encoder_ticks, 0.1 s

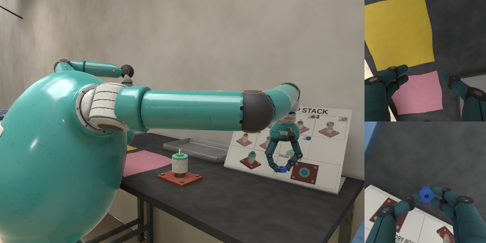R joints 89 68 -58 77 88 -95 -115, 577 -340 88, 1 0 -100, -81 58 -1, 19, tips 0 -17 144, 12 21 146, -12 17 146. L joints 88 121 -63 125 -67 86 28, 324 420 169, 0 0 -100, 100 0 0, 68, tips 0 43 145, 12 -42 146, -12 -42 146. Torso joints 437. Base. Camera -121 -859 356, 51 84 -15, 86 -52 1
3057,2822,1388,2926,3054,969,734,19,0,-17,144,12,21,146,-12,17,146,3052,3428,1337,3473,1289,3031,2371,68,0,43,145,12,-42,146,-12,-42,146,437,0,0,2048

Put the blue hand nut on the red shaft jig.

3059,2843,1406,3051,3081,943,706,5,0,14,127,12,-6,135,-12,-7,135,3052,3428,1337,3473,1289,3031,2371,69,0,43,145,12,-43,146,-12,-42,146,437,0,0,2048
